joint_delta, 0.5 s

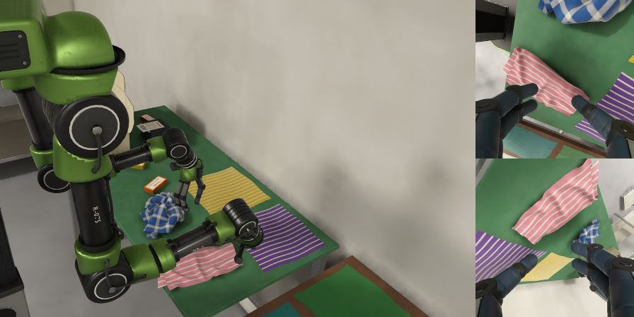R joints 5 -5 106 12 -69 -133, 497 -146 186, 7 64 -76, -76 53 38, 42, tips 0 -30 145, 12 29 147, -12 29 146. L joints -19 1 105 -12 -75 -142, 492 75 186, -9 -19 -98, 96 26 -14, 42, tips 0 30 146, 12 -29 147, -12 -29 147. Torso joints 842. Base. Camera -130 -890 1071, 55 66 -52, 80 -60 9

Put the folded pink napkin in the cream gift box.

R408496528420523365501t500500500i500500500m500500500 L463489504488536463501t500500500i500500500m500500500 B500500500
